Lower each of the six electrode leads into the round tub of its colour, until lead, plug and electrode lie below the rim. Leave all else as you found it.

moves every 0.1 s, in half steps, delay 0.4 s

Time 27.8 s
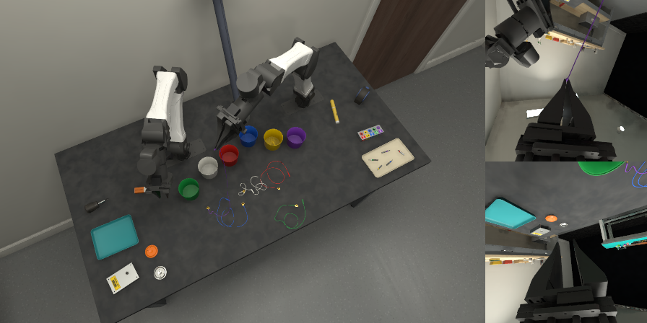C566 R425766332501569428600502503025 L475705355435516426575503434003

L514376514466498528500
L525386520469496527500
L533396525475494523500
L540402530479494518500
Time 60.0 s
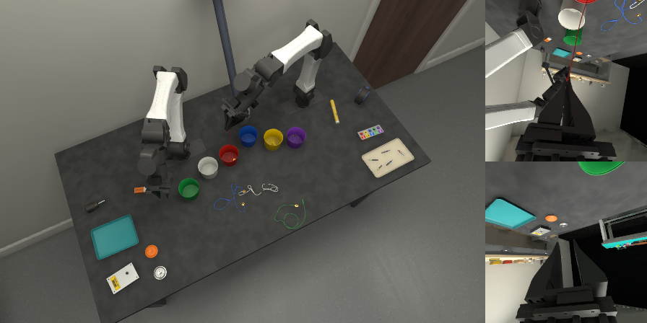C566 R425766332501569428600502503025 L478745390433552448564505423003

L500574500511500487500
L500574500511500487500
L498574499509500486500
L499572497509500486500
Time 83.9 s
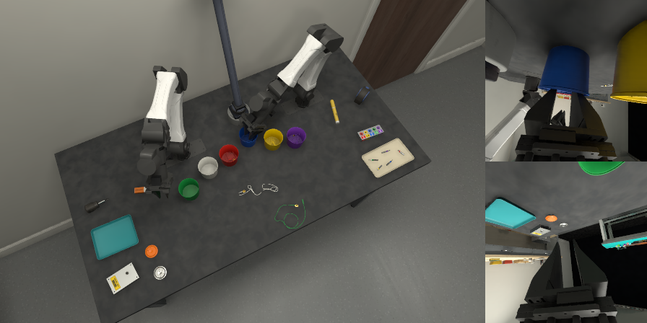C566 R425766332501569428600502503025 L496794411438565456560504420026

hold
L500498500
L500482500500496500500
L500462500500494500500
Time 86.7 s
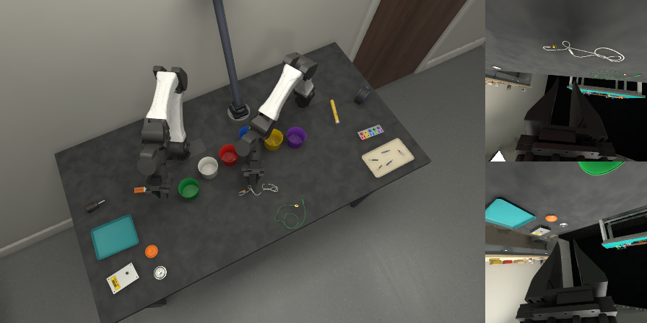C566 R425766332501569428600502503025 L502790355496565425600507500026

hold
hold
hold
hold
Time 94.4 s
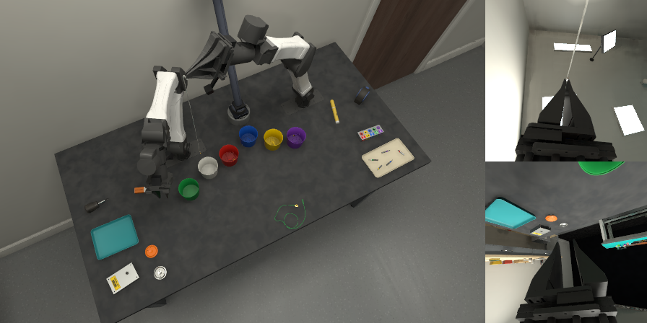C566 R425766332501569428600502503025 L463650378435447446564501423003

L496564500514500486500
L496574499516500485500
L496578499517500483500
L496580499518500481500
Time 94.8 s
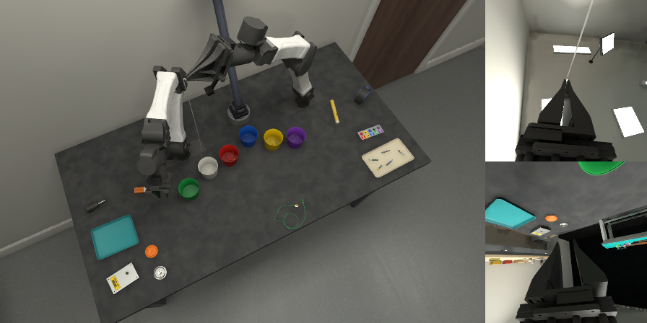C566 R425766332501569428600502503025 L462653378434450444564501423003

L498582499518500481500
L499584497517498483500
L499584497517498483500
L499584497517496483500
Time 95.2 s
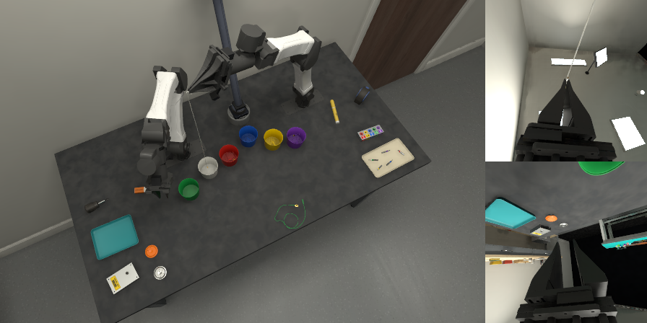C566 R425766332501569428600502503025 L461666378429463440564502423003

L496582499517496483500
L496582499517496483500
L496582499517496483500
L496584499517494483500
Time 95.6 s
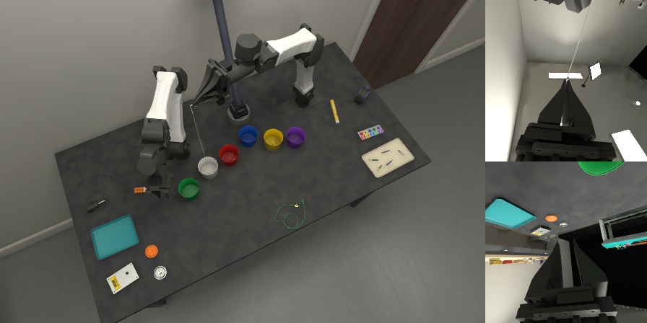C566 R425766332501569428600502503025 L461682377426478436565503424003

L496584500517494483500
L496584500519494484500
L496582500519496484500
L494584500519496484500
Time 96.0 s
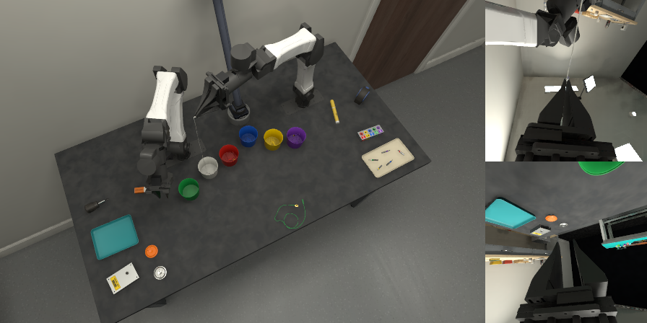C566 R425766332501569428600502503025 L460697377426493433567503426003

L494586500517494483500
L492588497517494483500
L494586498518494485500
L496584499518494485500
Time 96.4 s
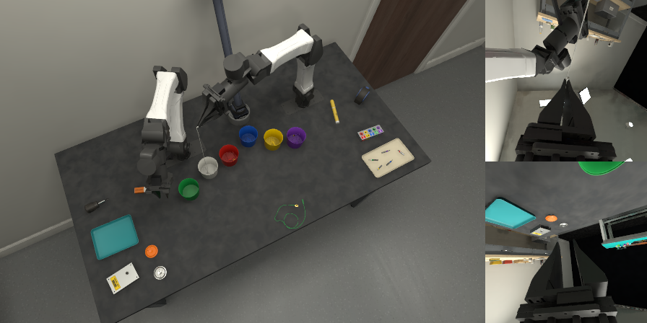C566 R425766332501569428600502503025 L459713377428509431570504428003

L498584499518494485500
L499584497518494485500
L499586497518494485500
L498586499518496485500
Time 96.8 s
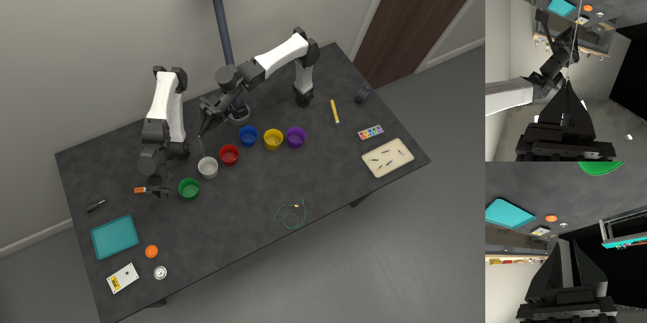C566 R425766332501569428600502503025 L458729377432524430572505431003

L497586501518496485500
L497586503518494485500
L498584499517494487500
L499584497516496487500
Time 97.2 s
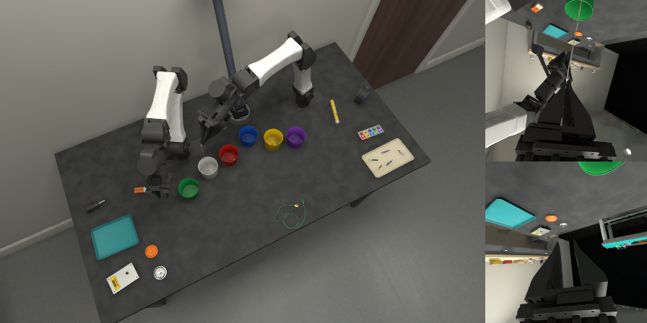C566 R425766332501569428600502503025 L457744376438538432575505435003

L499586497516498487500
L499584497516498487500
L498576499515498488500
L501564498512498492500
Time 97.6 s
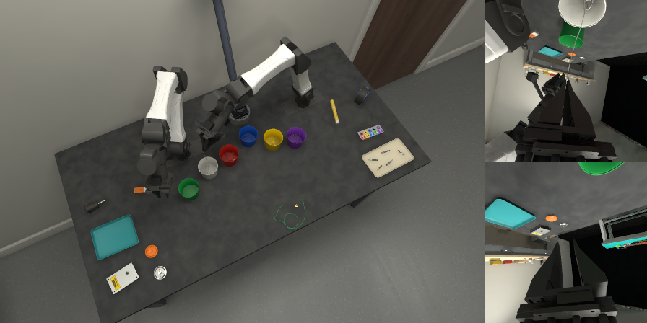C566 R425766332501569428600502503025 L457760376444551435578506438003

L500548500508498495500
L498532499506500496500
hold
L500508500
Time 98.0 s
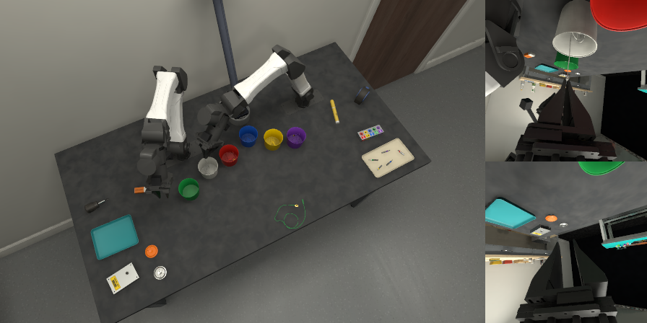C566 R425766332501569428600502503025 L456775376449562440579505439003

hold
hold
hold
hold
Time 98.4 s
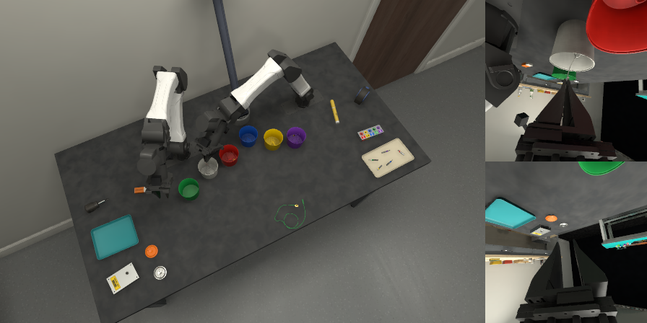C566 R425766332501569428600502503025 L456781376451565442579505439003

L502520501
L504540501
L504550500
L501546498500500500523
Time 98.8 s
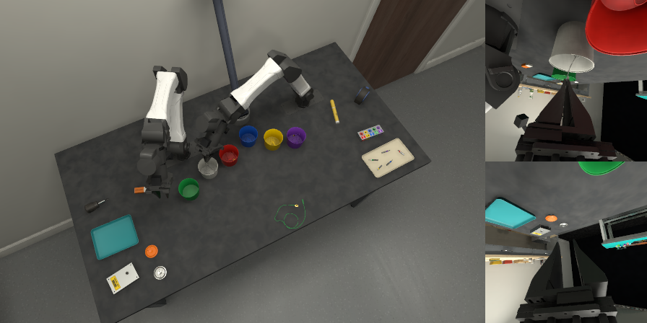C566 R425766332501569428600502503025 L456782376452566442579505439003

L501530498
hold
hold
hold
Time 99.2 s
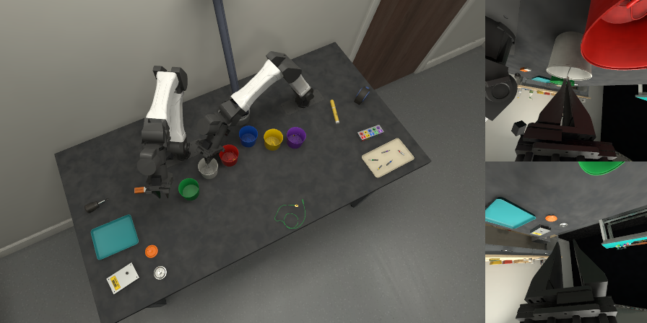C566 R425766332501569428600502503025 L457787376452566442579505440003

hold
hold
hold
hold
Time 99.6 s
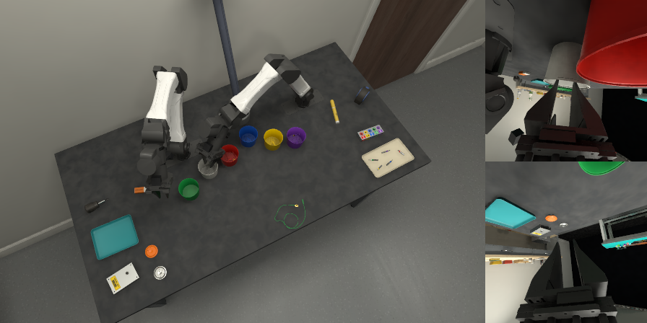C566 R425766332501569428600502503025 L457791376452566442580505440026

hold
hold
hold
hold
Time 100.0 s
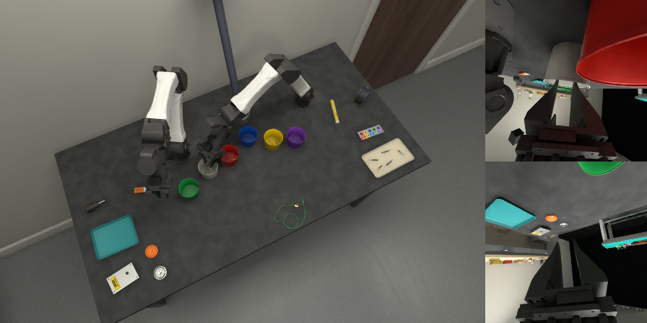C566 R425766332501569428600502503025 L457791376452566442580505440026

L500486500500500500500
R504500501 L502464501500498500500
R518502502 L510436502500496500500
R539506504 L526418505500492500500
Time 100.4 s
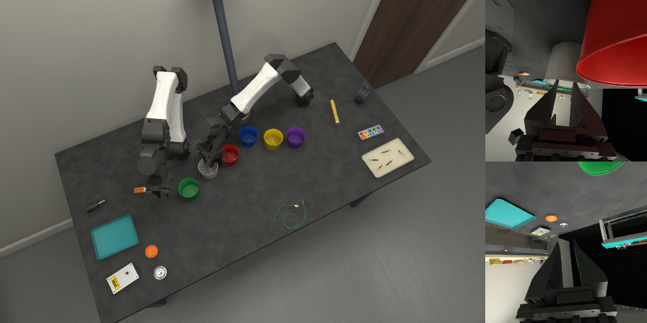C566 R425766332501569428600502503025 L457791376452566442580505440026

R568512506500498500500 L555422512500490500500
R592518506498496499500 L586436517500488500500
R608522508 L605458522500488500500
R615524506500496500500 L614476527501488498500
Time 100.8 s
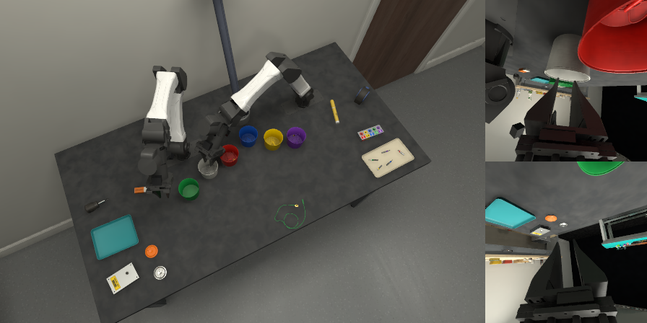C566 R426766333501569428600502503025 L458785376452566442580505441026

R616526509500494500500 L617488528501486498500
R619526507 L620490527499486497500
R621524508498494499500 L618492526498486499500
R621522508498494499500 L616494526500488500500
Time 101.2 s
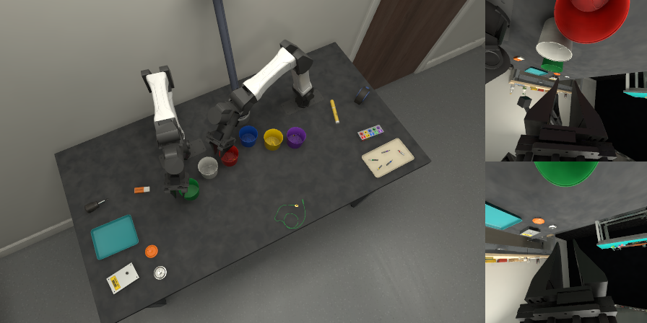C566 R442769334503569427600501505025 L471772378456565438584505446026

R622522511500494500500 L616494526501488498500
R620522510500494500500 L616494526501488498500
R619522514500494500500 L617496524501488498500
R619522514500494500500 L618496526500488500500
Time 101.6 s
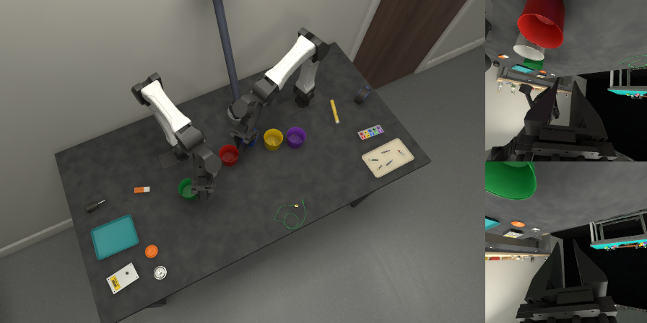C566 R464774335505568427600501508025 L493770383463566434589504454026

R617522513500494500500 L618494526501488498500
R615524511 L620490527501488498500
R616526509500496500500 L618488526501488498500
R618528505500496500500 L619490529500488500500
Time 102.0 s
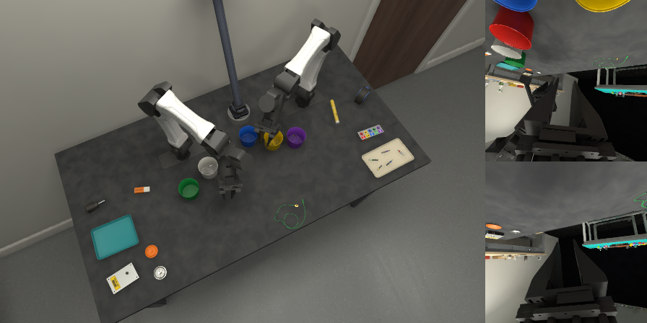C566 R487778336508568427599501511025 L515769387469566431592504462026

R618528505499494502500 L613490529500488500500
R615526506 L601492527500490500500
R614524508499496502500 L580494521500492500500
R614524508500496500500 L556496516500494500500
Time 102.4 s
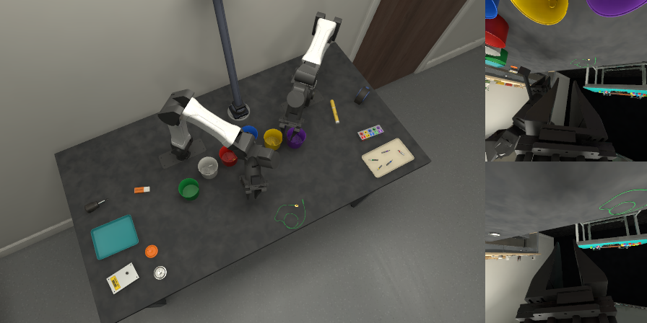C566 R509782338510568428599500514025 L538767392475566429595503470026

R609524510500496500500 L531498509
R603524510500496500500
R579520510
R557514508499498502500
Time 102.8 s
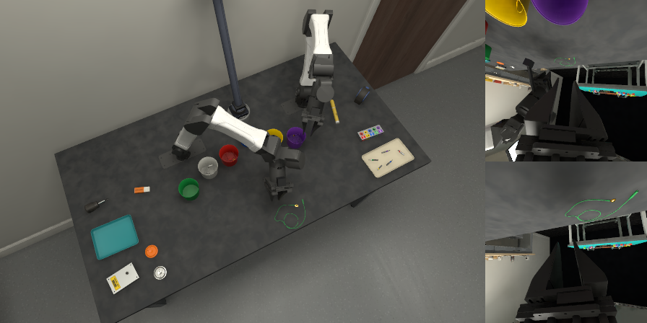C566 R531787339513568428598500518025 L557765396480566427597503476026

R530508505
hold
hold
hold
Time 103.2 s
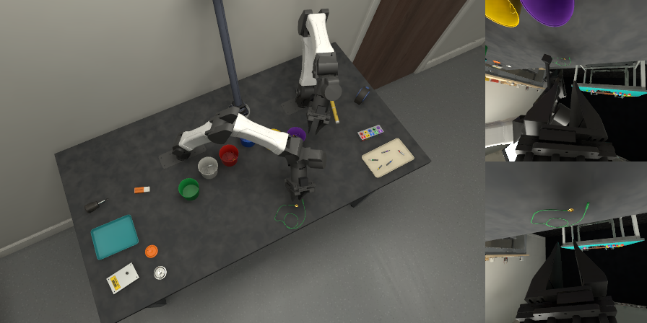C566 R551791340515568428598499520025 L561765397482566427597503478026

hold
hold
hold
hold
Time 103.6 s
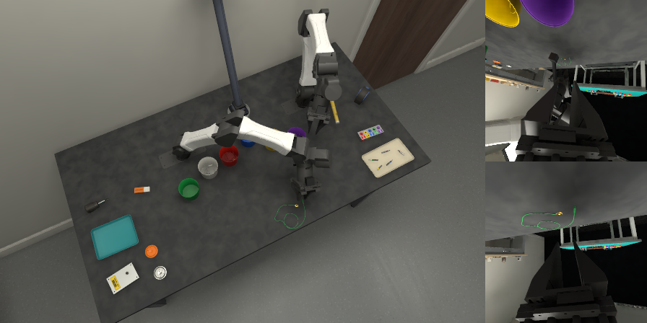C566 R555792341515568428598500521025 L561765397482566427597503478026

hold
hold
hold
hold
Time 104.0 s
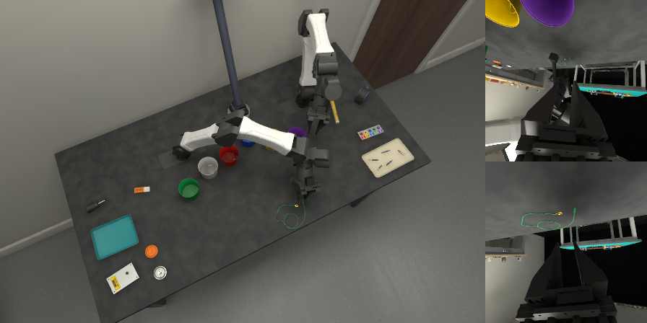C566 R555792341515568428598500521025 L561765397482566427597503478026

hold
hold
hold
hold
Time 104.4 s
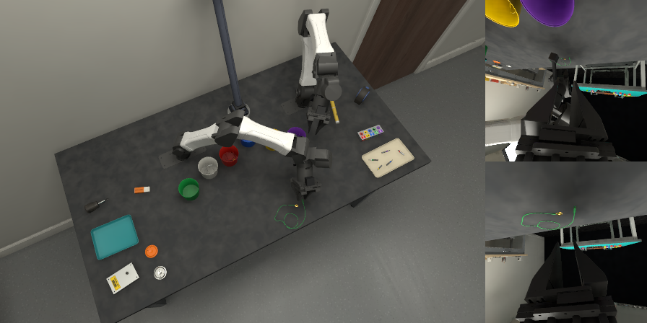C566 R555792341515568428598500521025 L561765397482566427597503478026

hold
hold
hold
hold
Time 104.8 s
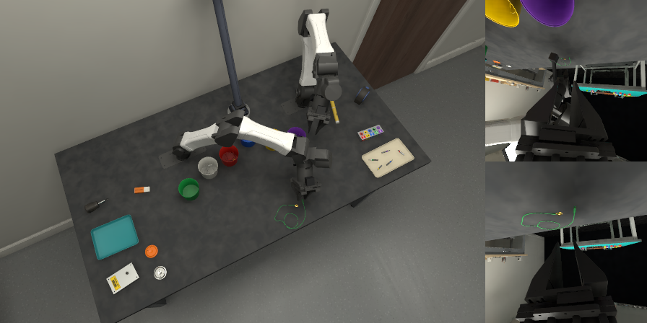C566 R555792341515568428598500521025 L561765397482566427597503478026

hold
hold
hold
hold
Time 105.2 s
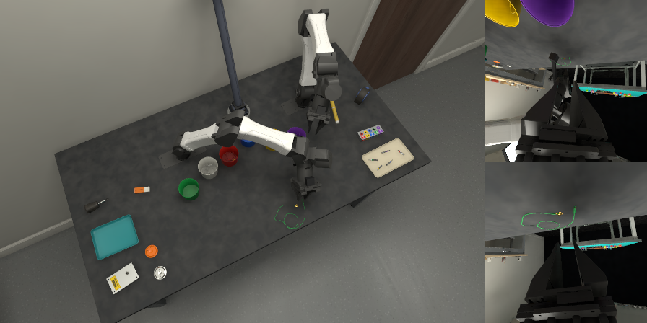C566 R555792341515568428598500521025 L561765397482566427597503478026

hold
hold
hold
hold
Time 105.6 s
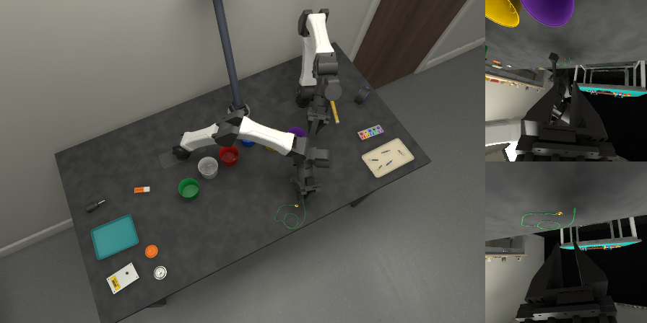C566 R555792341515568428598500521025 L561765397482566427597503478026

hold
hold
hold
hold
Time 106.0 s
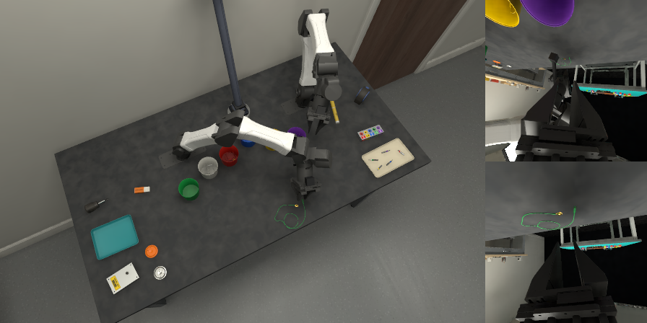C566 R555792341515568428598500521025 L561765397482566427597503478026

hold
hold
hold
hold
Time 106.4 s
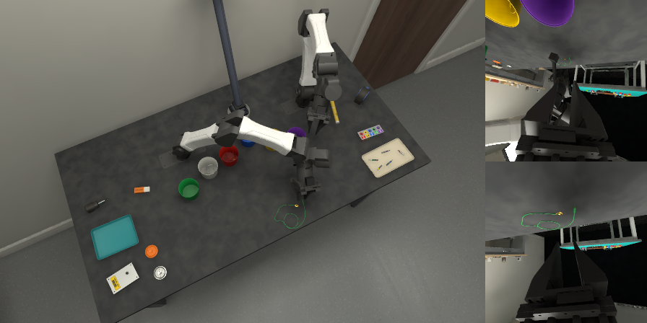C566 R555792341515568428598500521025 L561765397482566427597503478026

hold
hold
hold
hold
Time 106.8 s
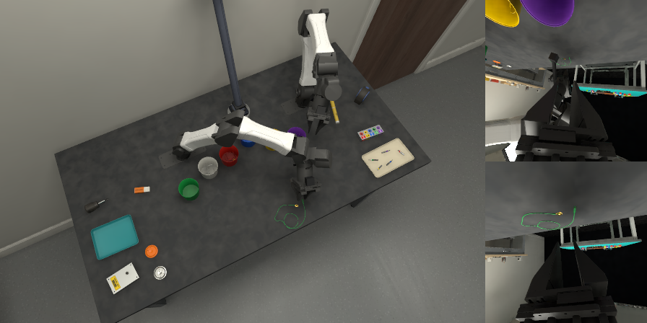C566 R555792341515568428598500521025 L561765397482566427597503478026

hold
hold
hold
hold
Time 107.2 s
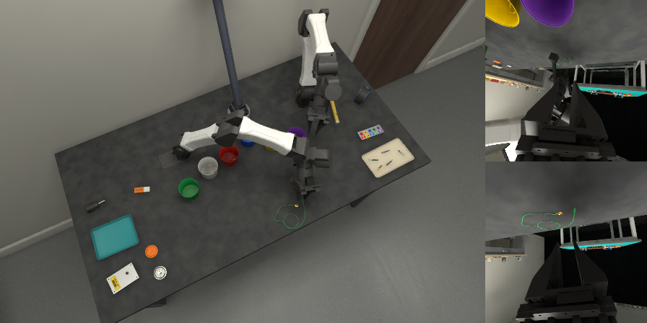C566 R555792341515568428598500521025 L561765397482566427597503478026

hold
hold
hold
hold
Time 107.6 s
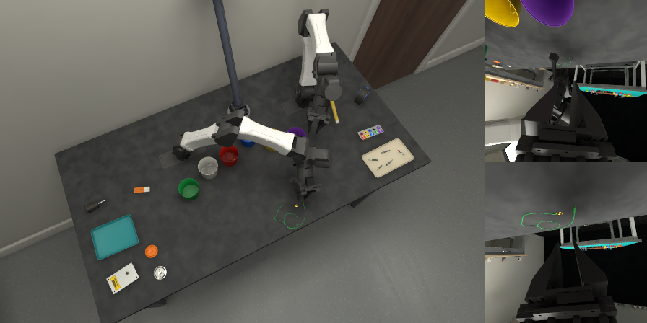C566 R555792341515568428598500521025 L561765397482566427597503478026

hold
hold
R498504499
R504514500503502499500
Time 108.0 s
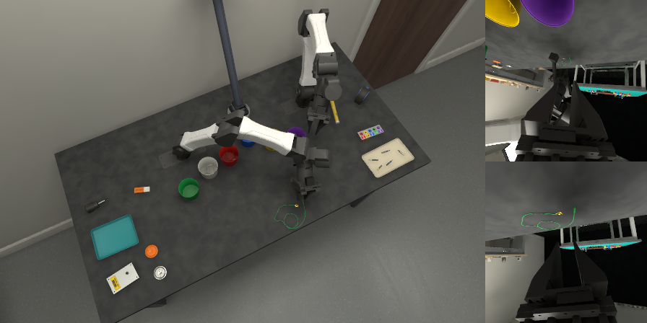C566 R555792341515568428598500521025 L561765397482566427597503478026

R513526500506502496500
R523538502510502491500
R525548501510504489500
R521548501510504489500
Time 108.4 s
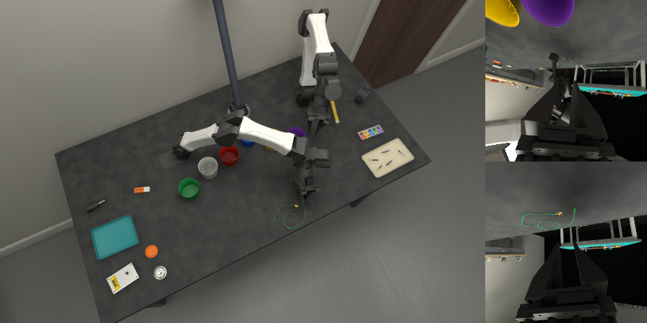C566 R555792341515568428598500521025 L561765397482566427597503478026

R515546501
R508538501503502497500
R504532500
R502520501
